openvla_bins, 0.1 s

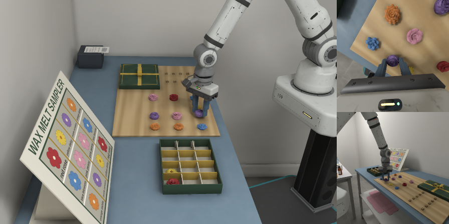R 118 -4 1346, -4 85 52, -75 -37 55, 35. Base. Camera 721, 4 -86 -51

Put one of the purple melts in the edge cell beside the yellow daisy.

126 125 119 128 128 128 75 128 128 128
